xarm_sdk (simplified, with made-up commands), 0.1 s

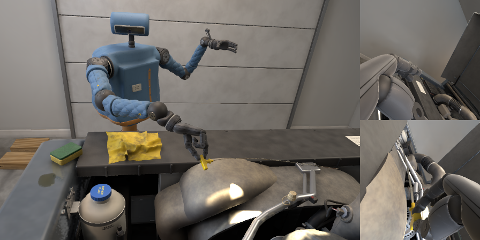R 796 -395 72, 60 -27 -75, 71 62 34, 0, tips 13 37 122, 24 57 124, 6 45 63, -13 42 57. L 418 463 286, 67 -74 -7, -74 -67 -7, 96, tips 17 13 122, 29 -106 124, 6 -107 125, -18 -107 121. Camera 1145 -1039 578, -51 73 -45, 80 60 7
right.set_servo_cartesian([796.2, -395.3, 71.9, 155.8, 34.3, 117.1])
right.set_gripper_position(0)
right.move_thumb(13.2, 36.9, 122.1)
right.move_index(24.4, 56.6, 124.2)
right.move_middle(5.6, 44.9, 63.2)
right.move_ring(-13.5, 41.9, 57.0)
left.set_servo_cartesian([418.0, 462.7, 286.2, -136.5, -84.2, -91.4])
left.set_gripper_position(850)
left.move_thumb(16.8, 12.6, 122.0)
left.move_index(29.1, -105.9, 123.5)
left.move_middle(5.6, -106.9, 124.6)
left.move_ring(-18.0, -107.0, 121.0)

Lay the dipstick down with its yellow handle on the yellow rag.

right.set_servo_cartesian([779.3, -386.2, 92.7, 151.7, 32.3, 114.3])
right.move_thumb(21.9, 67.6, 107.4)
right.move_index(21.9, 25.5, 105.8)
right.move_middle(5.6, 44.9, 63.5)
right.move_ring(-13.4, 41.9, 56.9)
left.set_servo_cartesian([418.0, 462.7, 286.3, -135.9, -84.1, -92.0])
